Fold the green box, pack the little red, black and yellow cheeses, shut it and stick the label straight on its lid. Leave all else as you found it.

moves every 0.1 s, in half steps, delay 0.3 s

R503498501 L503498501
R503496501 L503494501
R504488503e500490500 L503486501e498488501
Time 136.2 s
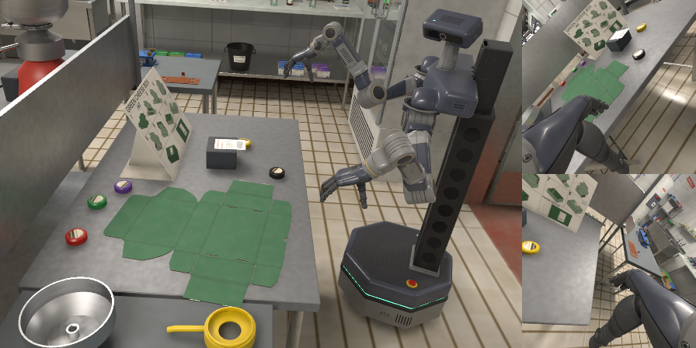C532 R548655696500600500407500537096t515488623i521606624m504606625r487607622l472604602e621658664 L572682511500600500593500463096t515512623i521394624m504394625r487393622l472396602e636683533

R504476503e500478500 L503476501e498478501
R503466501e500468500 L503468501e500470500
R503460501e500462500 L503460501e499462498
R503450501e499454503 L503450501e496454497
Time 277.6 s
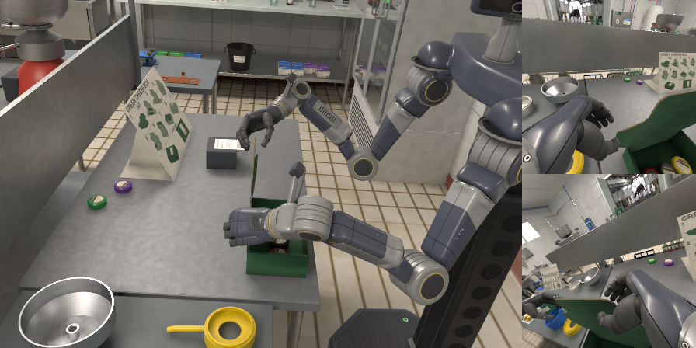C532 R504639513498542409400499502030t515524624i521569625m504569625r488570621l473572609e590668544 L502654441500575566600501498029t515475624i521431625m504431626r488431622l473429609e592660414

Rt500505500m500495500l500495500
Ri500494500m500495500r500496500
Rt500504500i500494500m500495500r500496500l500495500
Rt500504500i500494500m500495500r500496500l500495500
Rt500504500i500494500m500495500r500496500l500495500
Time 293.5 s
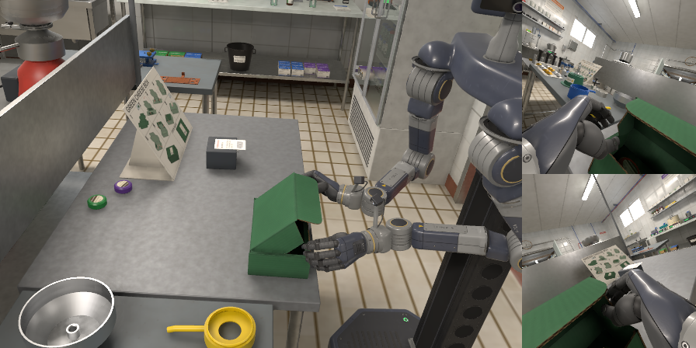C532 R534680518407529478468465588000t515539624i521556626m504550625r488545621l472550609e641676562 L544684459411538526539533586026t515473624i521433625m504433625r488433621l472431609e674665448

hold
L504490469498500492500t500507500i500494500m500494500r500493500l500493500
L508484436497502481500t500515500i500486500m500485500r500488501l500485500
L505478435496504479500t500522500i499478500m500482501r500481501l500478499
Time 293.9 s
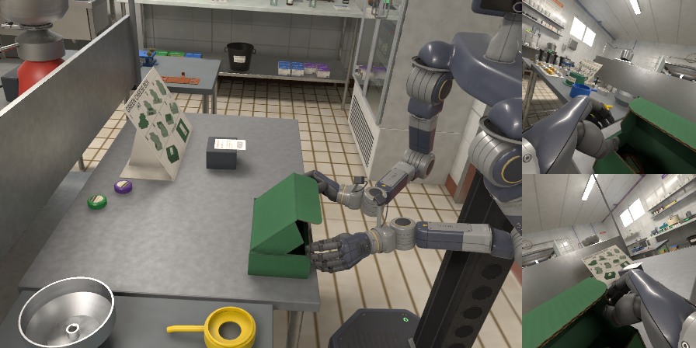C532 R534680518407529478468465588000t515539624i521556626m504550625r488545621l472550609e641676562 L544684459412538526540532586026t515473624i521433625m504433625r488433621l472431609e674665448

L497472459493506486500t500518500m500483500e500498522
L490470476489510487500m500489500r500487499e488514463
L487474484491512487500i500497500l501498499e482522433
L481468485488512486500e466526423
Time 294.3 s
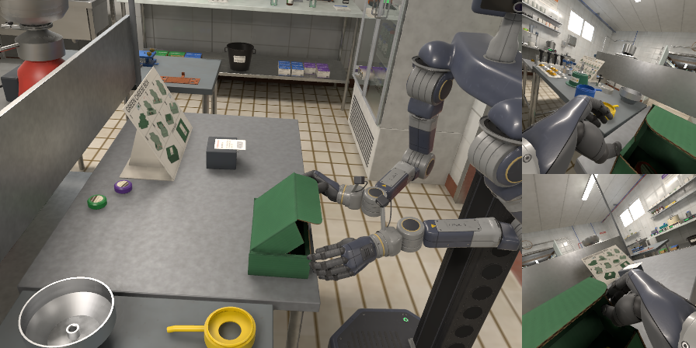C532 R534680518407529478469465588000t515539624i521556626m504550625r488545621l472550609e641676562 L545681449417548527544529585051t515486625i521420626m504420625r487422622l472416610e677662456

L473458487482516482500e447532426
L470454490480522479500
L470456495480524479500
L476458501481522480500
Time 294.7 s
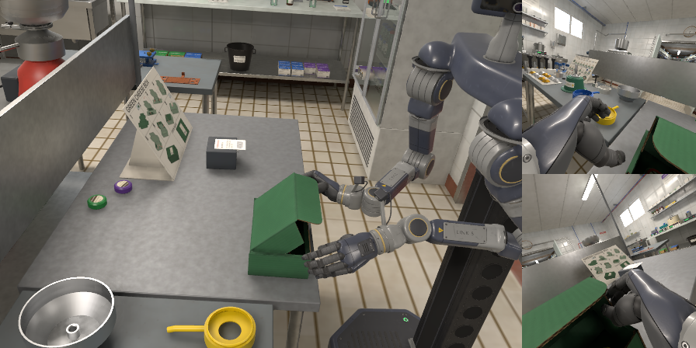C532 R534680518407529478468465588000t515539624i521556626m504549625r488545621l472550609e641676562 L542675444424558529554531579072t515497624i521410625m504409625r487409621l473410609e673666444

L481464507481522480500
L484470513479524479500
L485474514479524479500
L486476516479522481500
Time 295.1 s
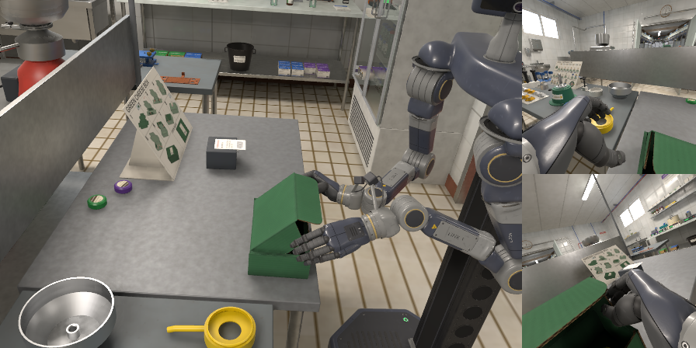C532 R534680518407529478469465588000t515539624i521556626m504549625r488545621l472550609e641676562 L536665443441575531573531561073t515497624i521410625m504409625r487409621l473411609e651676439

L487478518481522480500
L488478521480522479500
L490478525479522479500
L492484542479522481500
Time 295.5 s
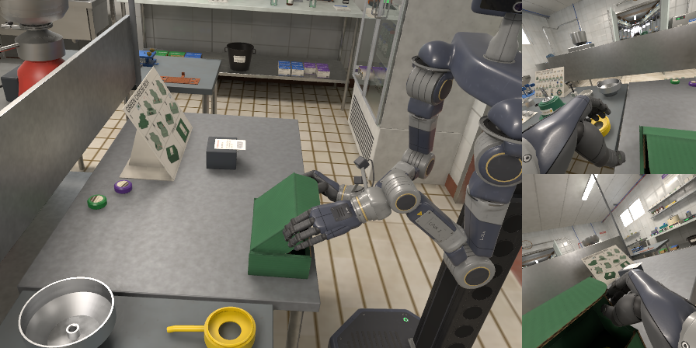C532 R534680518407529478468465588000t515539624i521556626m504549625r488545621l472550609e641676562 L533659446459587528586527542073t515497624i521410625m504409625r487409621l473411609e628678448

L496492564481522480500
L499500583482520482500
L501506596482520482500
L503508604482520482500
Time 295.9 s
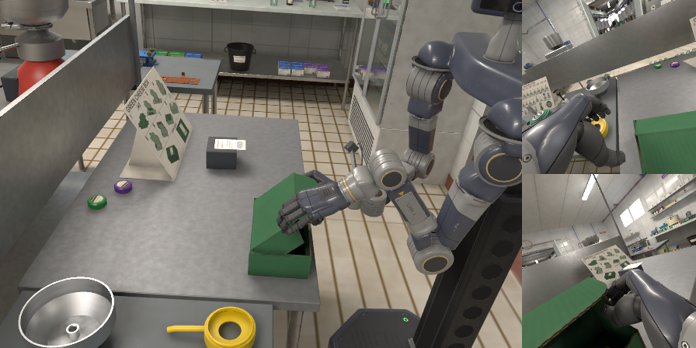C532 R534680518407529478468465588000t515539624i521556626m504549625r488545621l472550609e641676562 L531656452475595520595519526073t515497624i521410625m504409625r487409621l473411609e613676454

L501508605485520483500
L504514597486518485500
L507522581487514487500
L508530552492510488500
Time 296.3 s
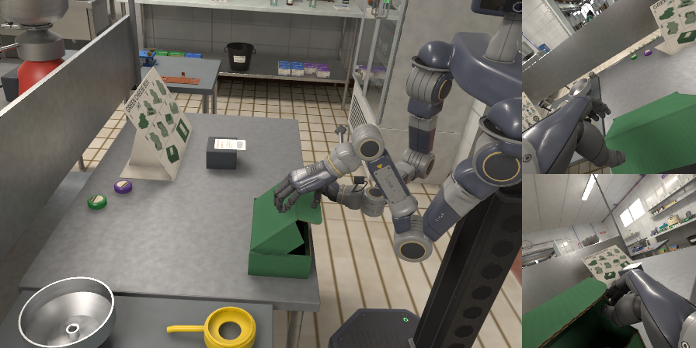C532 R534680518407529478468465588000t515539624i521556626m504549625r488545621l472550609e641676563 L532657472491599509599508508073t515497624i521410625m504409625r487409621l473411609e605672460

L506538521498504487500
L505540502500502491500
L504534496
L503522496
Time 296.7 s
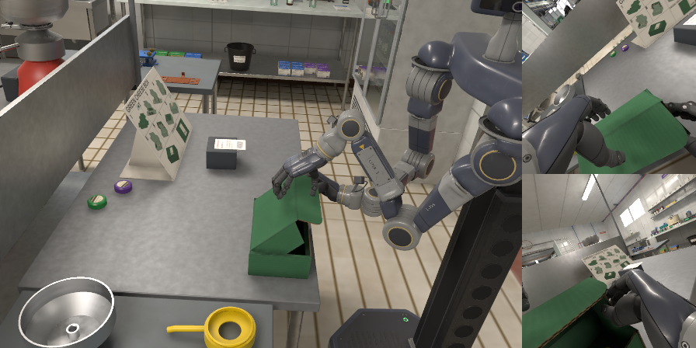C532 R534680518407529478468465588000t515539624i521556626m504549625r488545621l472550609e641676563 L533663490504600500600496497073t515497624i521410625m504409625r487409621l473411609e602669465

L502510499
Lt499500500
hold
Rt496516494m500498499
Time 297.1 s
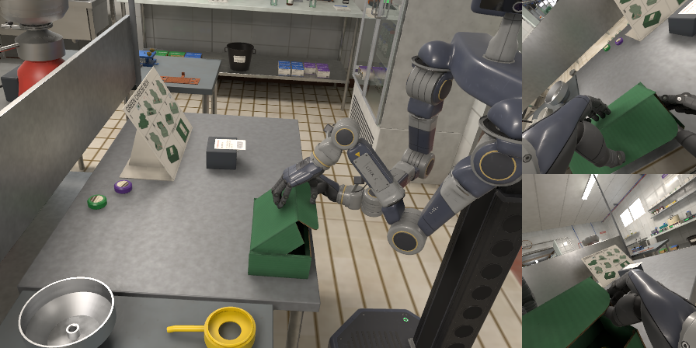C532 R534681518407530478468465588000t515539624i521555625m504549625r488545621l472550609e641676563 L534669490507600500600493496073t515497624i521410625m504409625r487409621l473411609e604671464

Rt497508497i500492497m500499499
Rt500499500i500501500m500501500
Rt500499500i500502500m500502500r500502500l500502500 Lt500499500
Rt499498500i500503500m500503500r500504500l500504500
Rt499497500i500504500m500504500r500505500l499505500
Rt499491500i500508500m500511500r500512501l499510500 Li501499500
Rt499489500i500510500m500512500r500515501l500513500 Lt500498500
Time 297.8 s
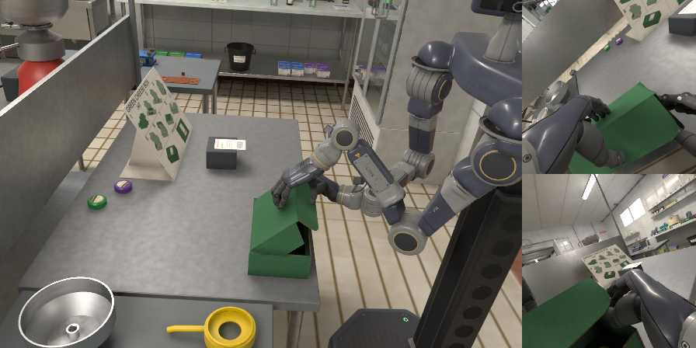C532 R534681518407530478468465588003t516536624i521558626m504551624r488547621l473551609e641676563 L534669490507600500600493496074t515498624i521410625m504409625r487409621l473411609e605671464

Rt500493500i500506500m500512501l500511500
Rr500509500l500508500
Rr500506500l500505500 Li499501500
hold
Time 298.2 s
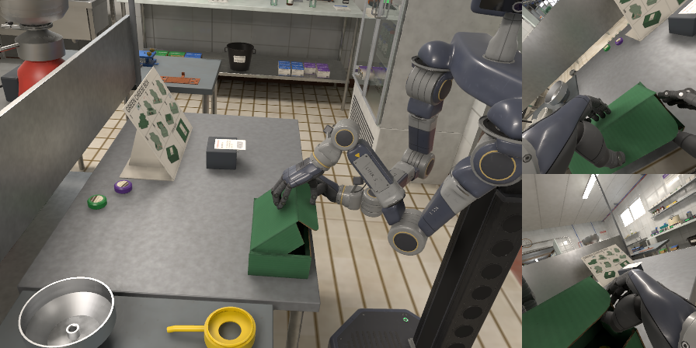C532 R534681518407531478468465588021t515528624i521566625m504561624r488559621l472562609e641676562 L534669490507600500600493496074t515498624i522409625m504409625r487409621l473411609e605671464

Lt500498500
hold
hold
R515502499
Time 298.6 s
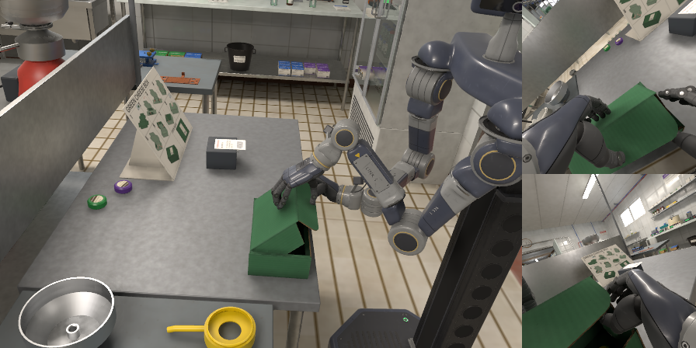C532 R534681518407531478468465588025t515526624i521567626m504566625r488567621l472569609e641676563 L534669490507600500600493496074t515498624i521409625m504409625r487409621l473411609e605671464

R532506497501502497500
R549508500500502491500 Lt500497501
R562506507499500485500
R551498535498500479500
R529486571499500471500
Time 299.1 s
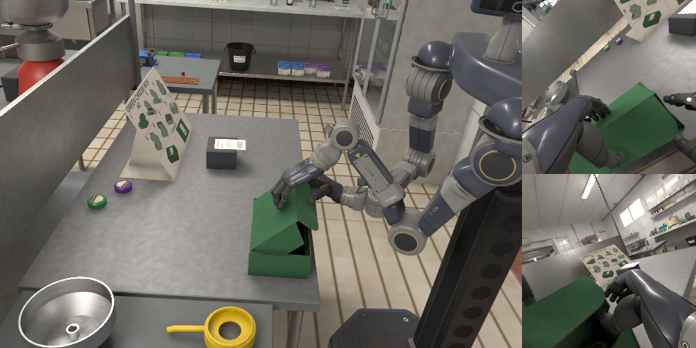C532 R540683518408534479468466588025t515527624i521567626m504566625r488567621l472569609e643675565 L534669490507600500600493496074t515498624i521409625m504409625r487409621l473411609e605671464

R496482576500496469500
R462484559502490468500 Lt500499500r500503500l499500500
R441488543504486467500e494512474 Lt500495500i500503500m500502500r500506500l499502500
R434488538504484467500e468524458 Lt501494500i500504500
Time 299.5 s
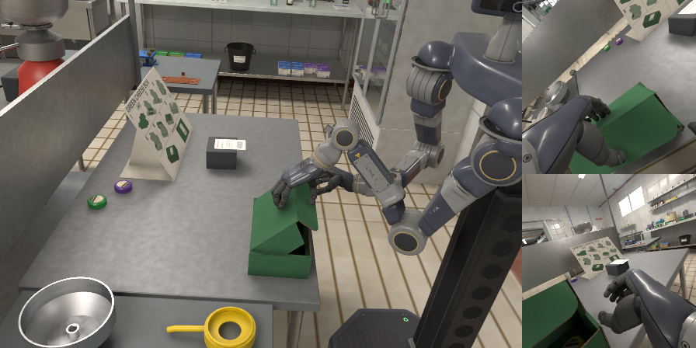C532 R547682528416549479462472588025t515527624i521567625m504566625r488567621l472569609e651671572 L534669490507600500600493496073t515497625i521409625m504409625r487409621l473411609e605671464

R430490535503484470500 Lm500502500
R432490534503484470500 Lt500494500i500504500m500503500r500502500l499499499
R435494521502480472500 Lr500502500l499499499
R434500502502472477500 Lt500497500r500502500l499499499
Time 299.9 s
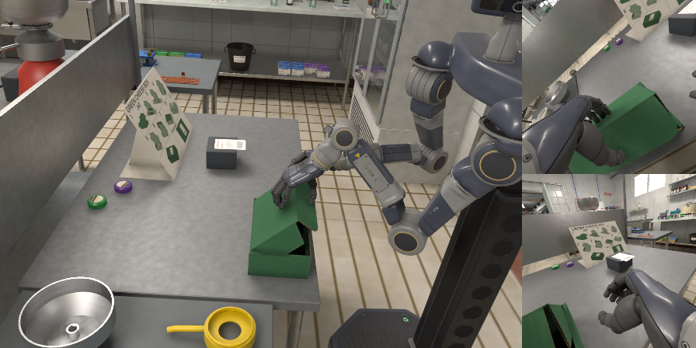C532 R532680539435570471445484582025t515527624i521567625m504566625r488567621l472569609e648674563 L533669490507600500600493496070t515495625i521411625m504410625r487414621l473416611e604671464

R437504482499468485500 Lt500499500i500502500r500502500l499498498
R445506465496466493500
R450508458497464499500 Li500501500m500501500
R453508454496464500500 Lt500499500
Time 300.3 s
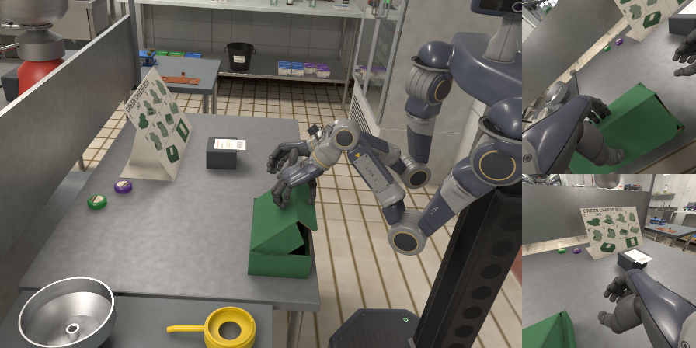C532 R518680540455580460428495569025t515527624i521567625m504566625r488567621l472569609e630678549 L533669490507600500600493496068t515494625i521412625m504411625r488416621l473417611e605671464

R452510453496464500500 Lt501500500
R450510454496464500500 Li500501500r500500501
R450508454496464500500
R450508454496464500500
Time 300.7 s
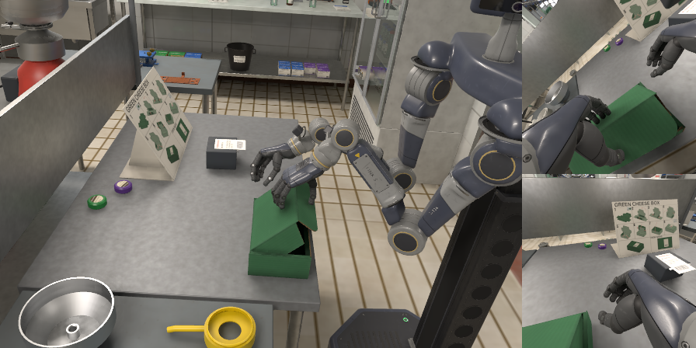C532 R507682530469579447412498547025t515527624i521567625m504566625r488567621l472569609e617678543 L533669490507600500600493496069t515495624i521412625m504411625r487416621l472415609e605671464

R451510451496464500500 Lt499500500
R453512450496464500500 Lr500500499
R464522442496468502500
R479538428498472501500
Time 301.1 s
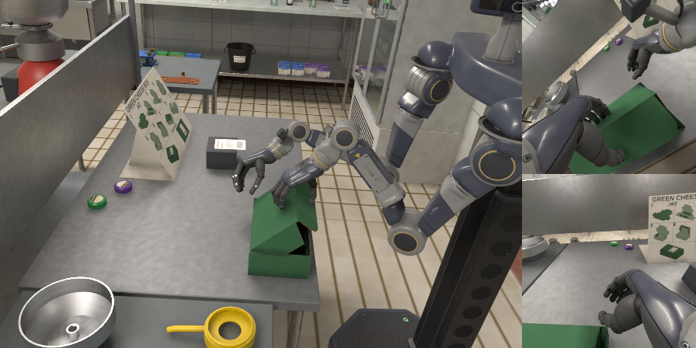C532 R497684520484577438403499524025t515527624i521567625m504566625r488567621l472569609e606675540 L533669490507600500600493496069t515495624i521412625m504411625r488416622l472415609e605671464

R495546424497476499500
R510544430497480499500
R523530453498488501500 L499506498500500504500
R532512479 L493516499500500509500
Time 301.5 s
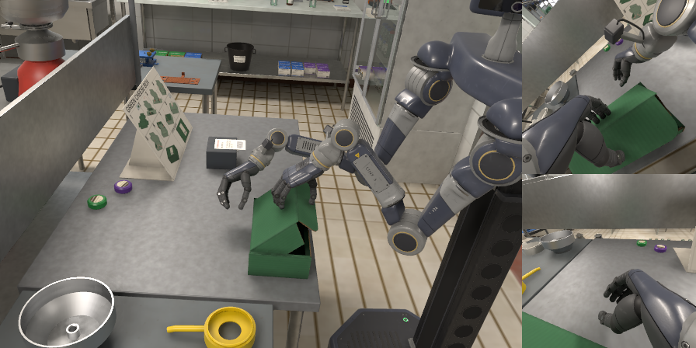C532 R491692504501575434400500498025t515527624i521567625m504566625r488567621l472569609e593669537 L533669490507600500600493496070t515496624i521412625m504411625r487416621l472415609e605671464

R527502496 L491522500502500513500t500499500
R513498500 L491526500500500513500
L493528499500500513500
L495528498501498515500t501499500i500497500m500497500r500493500l500493499
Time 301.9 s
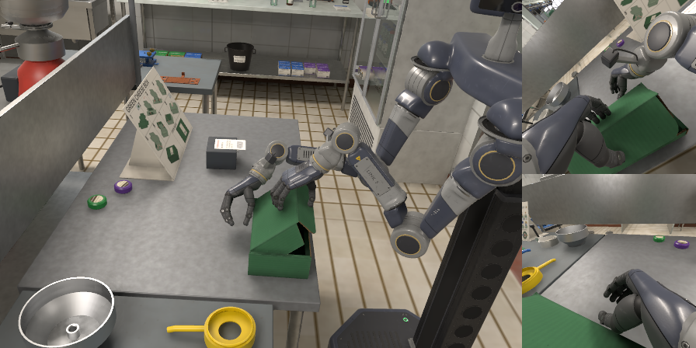C532 R496696498505574433400500493024t515527624i521567625m504566625r488567621l472569609e596670537 L532672490503600500600497496070t515497624i521412625m504412625r487416621l472415609e606672462

Rt500497500 L499526498502498517500
L504528500502500521500t501497501
Rt501496501 L504522500500500518500i500499500
Rt501495501 L504510498500500509500t500495501
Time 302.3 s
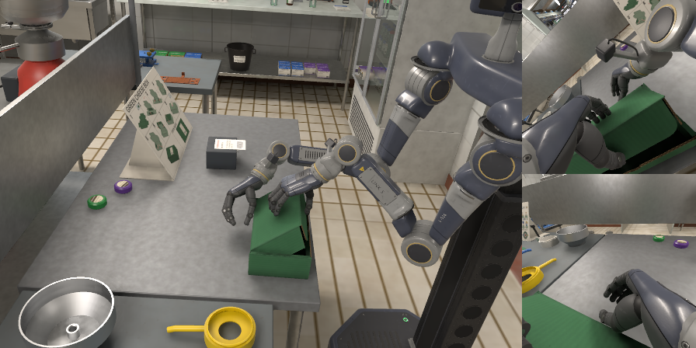C532 R496696498505574433400500493023t515529624i521567625m504566625r488567621l472569609e597671537 L530677490493600500600507497074t515500624i521411625m504410625r487412621l472412609e613675458

hold
Rt501495501 Lt500493501
Rt501495501 Li501500501
Rt501495501 Lt501493500m499501500
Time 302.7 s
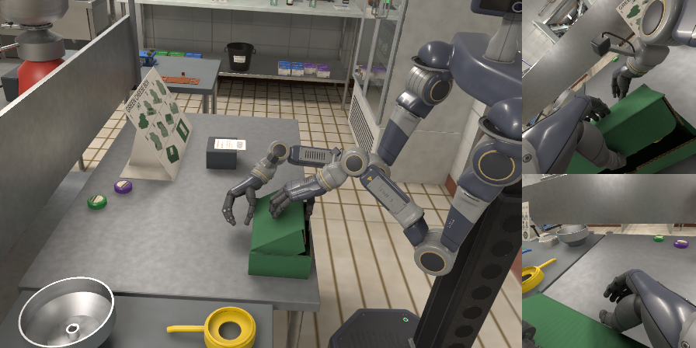C532 R496696498505574433400500493023t515528624i521567625m504566625r488567621l472569609e597671537 L531680490483599501599517497077t515500624i521409625m504408625r487409621l472408608e620677453

Rt501495500 Lt501493500
L500502500i500501500
Lt500493500
Li500502500
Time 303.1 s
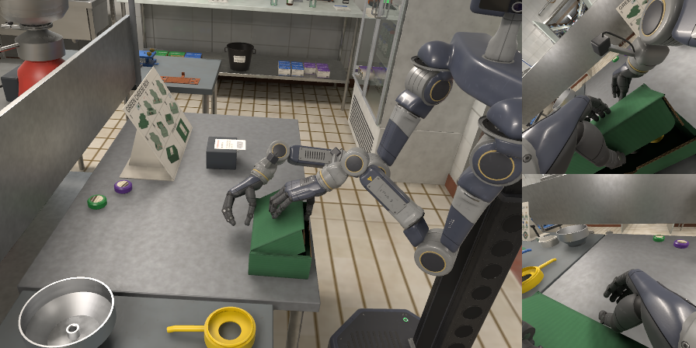C532 R496696498505574433400500493024t515527625i521567625m504566625r488567621l472569609e597671537 L531680490483599501599517497075t515498624i521408626m504409625r487409621l472408608e620677453

hold
Rt502495501 L506508499500500509500t501494501
L519518497500502522500
L525522496502502526500i499502500m501501501
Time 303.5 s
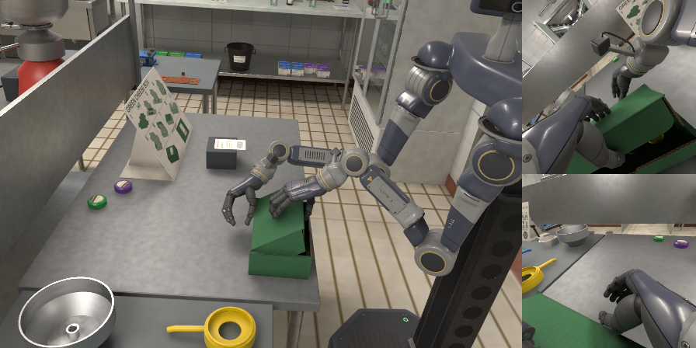C532 R496696498505574433400500493025t515527624i521567625m504566625r488567621l472569609e597671537 L531680490483599501598517497073t515497624i521409626m503409625r487409621l472408608e620677453

L526520498501502520500
Rt500499500 L518512500499500503500t501497500m501503500
L509502500500500482500t501498500i500505500m500505500
R494490514t499503500 L504496500500500469500
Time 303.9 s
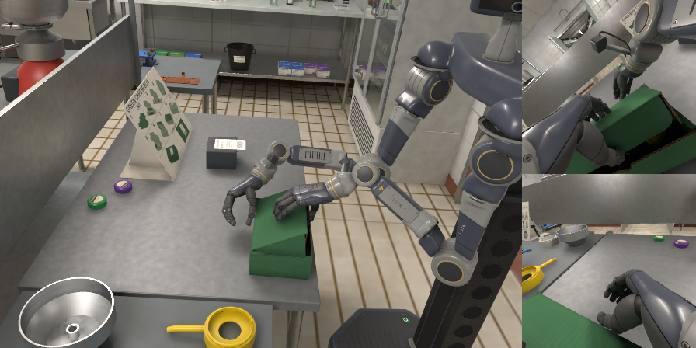C532 R496696498505574433400500493028t516524625i521567625m504566625r488567621l472569609e597671537 L534683490469595501595531496073t515495625i521407625m504407626r487409621l472408608e629679446

R487476533503502501500t499504500 L504496500497500463500t500497500i500506500m500507500
R492462551507506505500 L507496501497500463500i500506500m500508499
R504458563516508510500 L509498500499500462500m500509499
R514456569524508513500 L511504499499500462500t500497500m501510499e452486542
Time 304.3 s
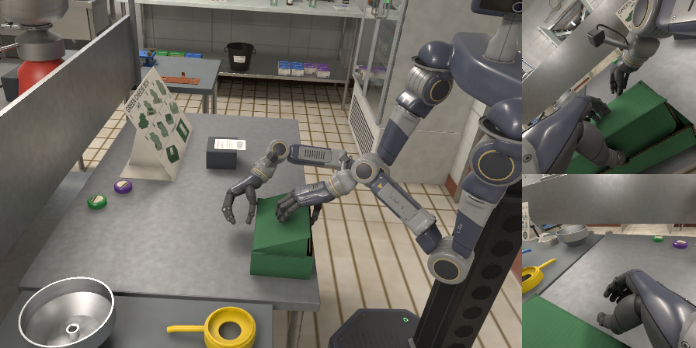C532 R495694501504575434400500493027t516525625i521567625m504566625r488567621l472569609e595670537 L536683489485599501599515496076t516497624i521408625m504405626r487409621l472408608e624678450

R517456570528510515500 L511512499499500467500
R519460569528510515500 L511520499498500474500m500509500
R521460568526510516500 L508528498498500483500t499500500i500501501
R521460568528510515500 L508524498499500489500t499502500i500501501m500500501
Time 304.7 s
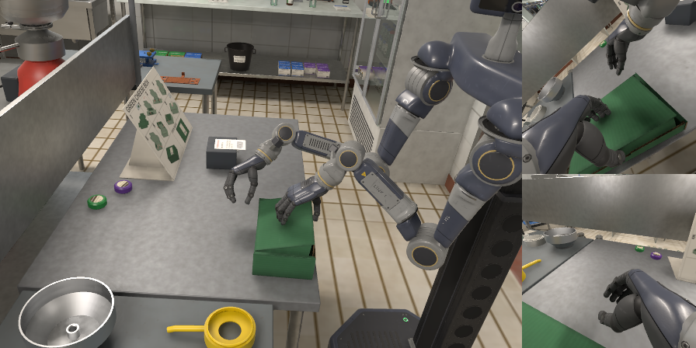C532 R496686514494583444400492499025t515527625i521567625m504566625r488567621l472569609e597672539 L538683490507600500600493495071t516496624i521411625m504409624r487409621l472408608e616676457

R520460566528510515500 L506514499t499503500m500495501
R513470549520506513500 Lm500494501
R506488521509502504500 L504512498
hold
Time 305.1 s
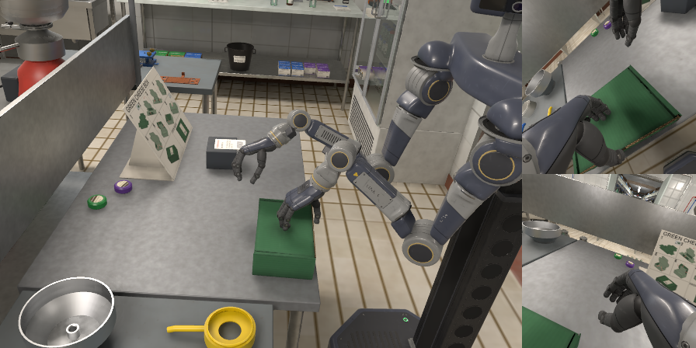C532 R499677530480591464402480504025t515527625i521567625m504566625r488567621l472569609e602674542 L539686490517599500598483495068t515495624i521410625m504415625r487409621l472408608e613675459

Lm500497500
Li501501501
Li501501500m500496500
hold
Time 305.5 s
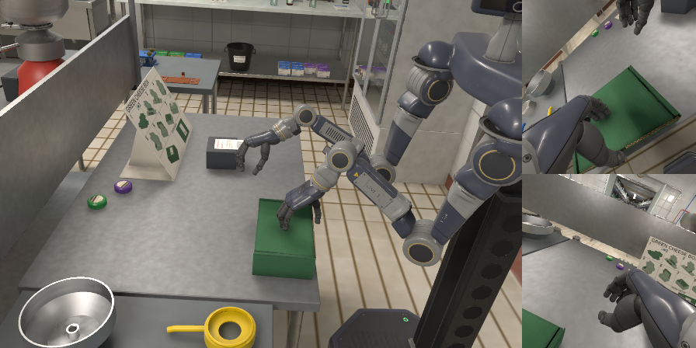C532 R500675535476592470403476504025t515527625i521567625m504566625r488567621l472569609e604674543 L539686490516599500599484495071t515497624i521410626m504411625r487409621l472408608e613675459

R499498498 Li501500500m499497500
hold
R499500498
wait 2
Li501500500
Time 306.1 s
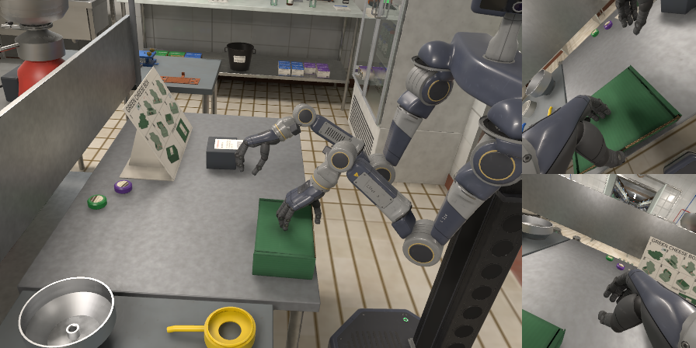C532 R500675535476592470403476504025t515527625i521567625m504566625r488567621l472569609e603674543 L539686490516599500599484495073t515497624i521410625m504409625r487409621l472408608e613675459

Rt499495501i499507502m500496497r500499499
Rt499483501i497520502m501483484r500486491l502494498
Rt500470500i496531500m502479468r502474474l506478487
Rt501467498i495531497m502483458r502474454l507470468
Rt501476497m501492469r502486458l504477459 Li501499501m500497501
Ri498509497m500500482l501491466
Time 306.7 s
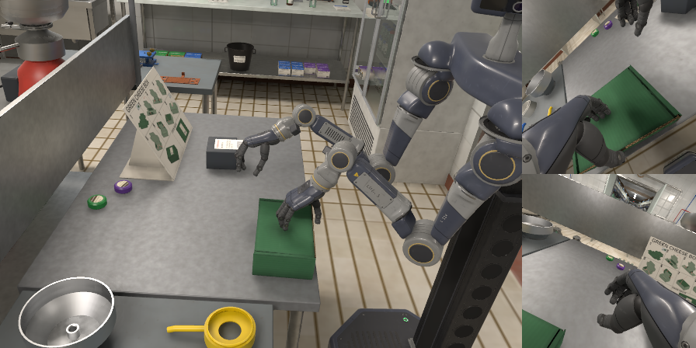C532 R500675535476592470403476504041t514512626i519586628m505550609r488553612l475561606e603674543 L539686490516599500599484495073t515497624i521410625m504409625r487409621l472408608e613675459

Rm500500492r500502489l500499483
Li501499500
R503502510502500504500t500504501i500495501r500501497l501501496 L504506498t500495500i500502499m500504500r500506500l500509501
R507508546503498514500t500511501i500488501 L503484496498502496500t500488500i500509499m500512500r500513500
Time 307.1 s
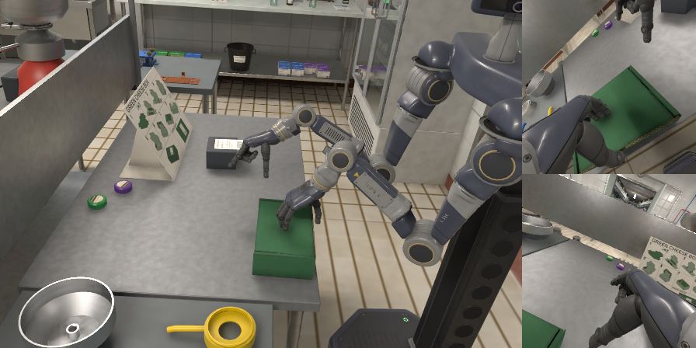C532 R500674535476592470403476504070t515489623i515603625m506544576r490539569l478538563e603674543 L539686490516599500599484495073t515497624i521410626m504409625r487409621l472408608e613675459

R513514579505498524500t500513501i500488500 L500460496498506496500i500511500m500512500l500508501
R516514595506500530500t500512500 L491450491499518498500t500499500i500501500m500500499r500504500l500501500
R517514597507498532500t500511500i500492499 L485458483501530497500t501494500i500504500m500500499r500502500l500503500
R516518595508498530500t499512500i499488500 L481472476501534497500t500498500i500504500m500504500
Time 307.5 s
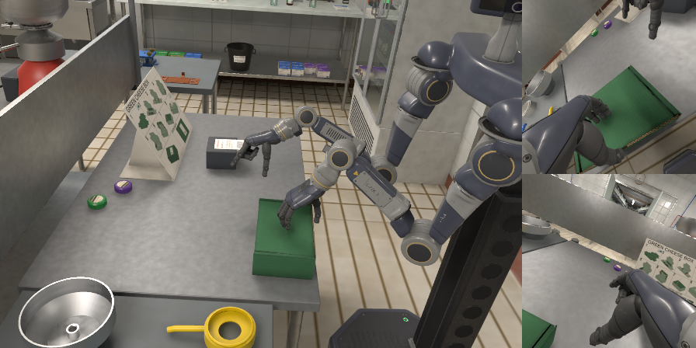C532 R500676542469591471405469503058t515495625i515594627m506543574r490540566l479539560e606675544 L539684489518598499598482494060t515490625i521415625m504416626r487417621l472417609e613675459

R515520593508498530500t500513500i500487500 L479482475500534500500i500505500m500505501l500502500
R514518591507498532500t500511500i500488500 L479488475500534500500t500499500i500503500m500504501
R513516594507498532500t500510500i500493500 L479488477500534500500t500493499i500503500m500500499
R513518594508498530500t500508500i500495500 L482488478502534499500t501485498i500507499m500502499
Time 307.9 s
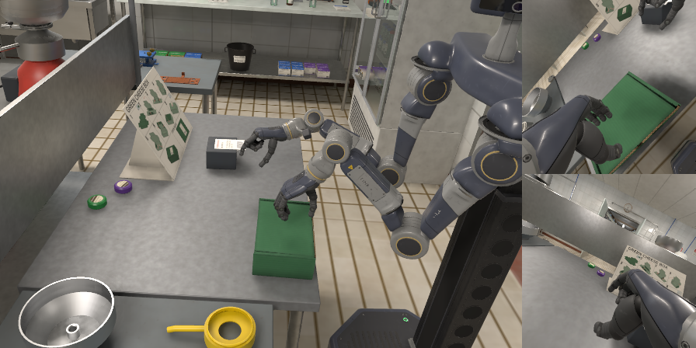C532 R503680566447582476416446499035t515512625i515580625m506543574r490540566l479539559e617678548 L535676484518598494593481470049t515485625i521421625m504421625r487421621l472420609e604672461

R513518592508498530500t500502500i500496500e462494510 L482490478501534497500t500501500i499500500m500501500
R513518592508498530500t500503500 L479490477500534500500i500498500
R513518592509498531500t500503499i500496499r500500499 L479490477500536500500
R513518594509498531500t501511498i501489498m500500498r500500497l500500498 L481490476500536500500
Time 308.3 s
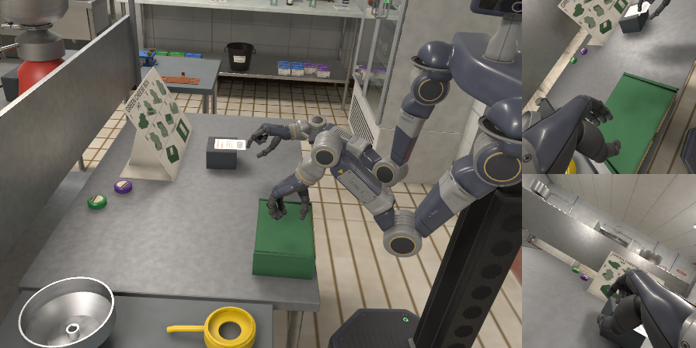C532 R505684588430568479431428495021t515522625i515572625m506543574r490540566l479539559e613677550 L530673479517598490582480446036t516475624i521426625m504422625r487421621l472420609e597669460

R513516585507498528500t500504499i500497499m500501500r500500499l499500500 L482488478500534500500t500501500
R508508547504500516500t501508499i501492499m500500498r500501498l500500499 L482488478499534498500
R504500512t499495501i499506501m500500501r500500502l500500501 L483490475499534498500
Rm500500501 L482490473502534499500
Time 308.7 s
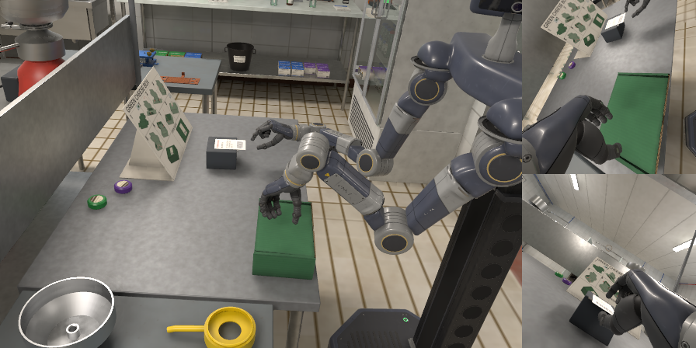C532 R507687606418553481447415491012t516528623i516565624m506543573r490540565l479539558e603675556 L526672475514598486567480428047t515484624i521423625m504422625r487421621l472420609e592666458

L484490477502530499500
R501500497 L491492487500518500500
hold
hold
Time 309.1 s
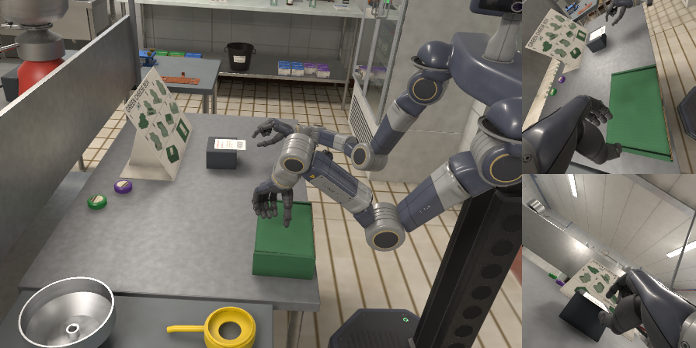C532 R507687610415550482451413490016t515525624i515569625m506543574r490540566l478539559e600673561 L521669470511598483546480413047t515484624i521422625m504422625r487421621l472420609e584661455

hold
hold
hold
L503500496
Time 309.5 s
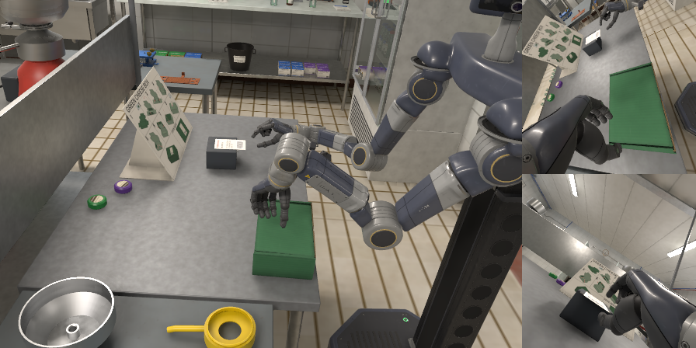C532 R507688610415550482451413490018t515524624i515570625m506544574r490540566l478539559e599673561 L520669469510598482541479411047t515484624i521422625m504422625r487421621l472420609e582660454

R503496496
hold
L502500499
hold
Rt500501500
R491504496t500505500i500497500
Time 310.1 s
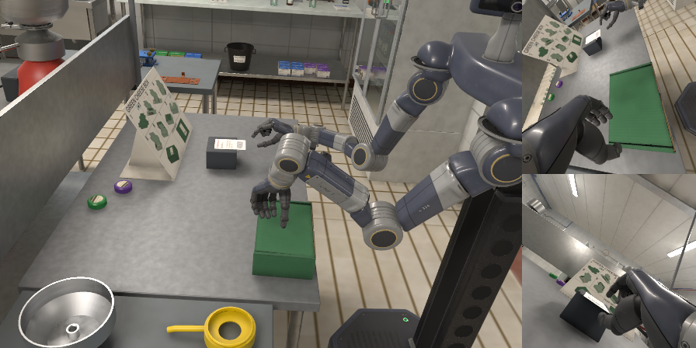C532 R507687610415550482451413490018t515524624i515570625m506544574r490540566l478539559e600673560 L520669469510598482541479411047t515484624i521422625m504422625r487421621l472420609e582660454

R474510493
R464512491t500505500i500497500
R462512492t500504500i500496500
R464506491t500504500
R469502491i500496500
